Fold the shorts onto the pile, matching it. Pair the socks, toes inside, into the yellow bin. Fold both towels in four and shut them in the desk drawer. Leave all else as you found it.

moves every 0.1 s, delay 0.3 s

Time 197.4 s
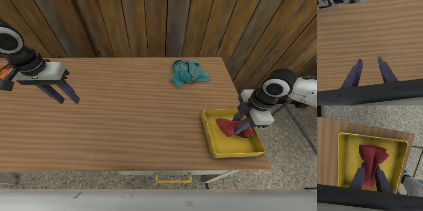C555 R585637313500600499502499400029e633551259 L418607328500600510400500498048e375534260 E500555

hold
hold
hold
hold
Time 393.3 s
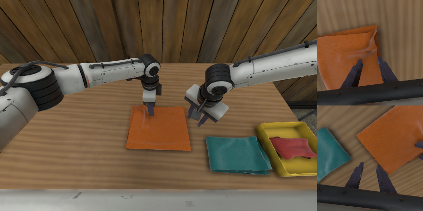C555 R542628319502599513428492569040e604524291 L496643341500600499505501600048e437558299 E500555

R496500495 L489501500
R494501496499500500500 L484501500
R492501495 L480501500
R491500495 L478501499
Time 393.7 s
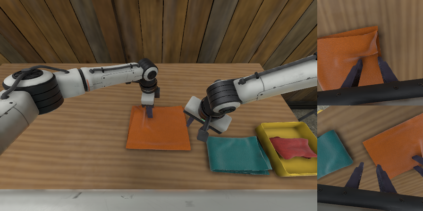C555 R540628310499598520417488555040e605523291 L494647341500600500505500600048e436560298 E500555

R490500495 L478501499e482496498
R490500495 L478501500
R490500496 L478501500
R489500496e487498506 L478501500
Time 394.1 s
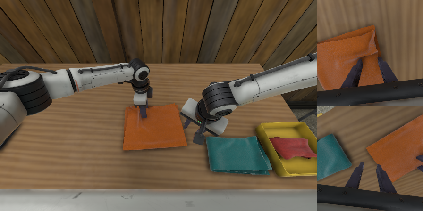C555 R537628308499598519417489555040e602524292 L486647341500600500505500600048e428559297 E500555

R489500495 L478501500
R488500495 L478500500
R487500495 L479499500
R487500495 L479498500
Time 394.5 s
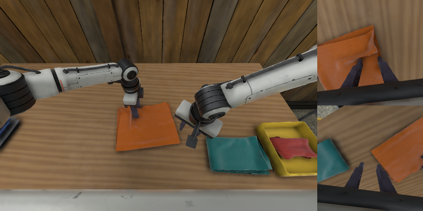C555 R532628306500598519417489555040e597524295 L476647341501600500505500600048e420558295 E500555

R486500495 L480496500
R488500497 L484496500
R492500498 L488497500
R496500499
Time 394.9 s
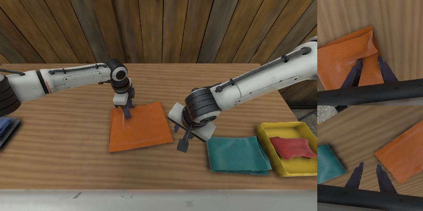C555 R527628303500598519417489555040e592525297 L466647341500600500505500600048e413557292 E500555

hold
hold
hold
R498500505500500500497 L500497501500499500496
